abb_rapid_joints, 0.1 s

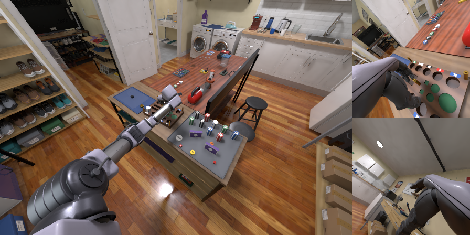R joints -52 31 129 -120 -32 141, 318 -250 190, 88 0 -47, 47 0 88, 96, tips 15 -12 123, 26 105 124, 5 106 125, -16 106 122, -40 102 103. L joints 26 42 74 3 -92 70, 479 685 146, 0 0 -100, -7 -100 0, 48, tips 15 -15 124, 23 -78 126, 5 -78 125, -11 -40 66, -27 -38 59. Torso joints 547. Base. Head 59 48. Camera 200 68 759, 34 57 -75, 86 -51 0
T_ROB_R: MoveAbsJ [-51.9,31.4,129.1,-120.3,-32.0,141.1], vmax, fine, tool0;
T_ROB_R: g_MoveTo 96.0;
T_ROB_R: Set_thumb [15.0,-12.1,123.1];
T_ROB_R: Set_index [25.9,105.4,124.4];
T_ROB_R: Set_middle [5.0,106.4,125.3];
T_ROB_R: Set_ring [-16.1,106.2,121.7];
T_ROB_R: Set_little [-39.7,102.0,103.2];
T_ROB_L: MoveAbsJ [26.1,42.5,73.8,2.9,-92.1,69.9], vmax, fine, tool0;
T_ROB_L: g_MoveTo 47.7;
T_ROB_L: Set_thumb [14.5,-15.2,124.5];
T_ROB_L: Set_index [23.3,-78.2,125.8];
T_ROB_L: Set_middle [5.0,-77.6,125.3];
T_ROB_L: Set_ring [-11.3,-40.3,65.6];
T_ROB_L: Set_little [-27.1,-38.1,59.2];
Set_torso [547.1];
Set_base [0.0,0.0,0.0];
Set_head [59.3,48.2];

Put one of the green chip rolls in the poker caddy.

T_ROB_R: MoveAbsJ [-51.9,31.5,129.1,-120.3,-32.0,141.3], vmax, fine, tool0;
T_ROB_R: Set_ring [-16.1,106.2,121.8];
T_ROB_L: MoveAbsJ [32.3,33.6,70.7,-6.4,-93.1,67.8], vmax, fine, tool0;
T_ROB_L: g_MoveTo 47.9;
T_ROB_L: Set_thumb [14.5,-15.3,124.5];
T_ROB_L: Set_index [23.6,-78.6,125.7];
T_ROB_L: Set_middle [5.0,-77.7,125.2];
T_ROB_L: Set_ring [-11.5,-40.2,65.7];
T_ROB_L: Set_little [-27.4,-37.6,58.6];
Set_base [0.0,0.3,0.0];
Set_head [59.1,48.2];
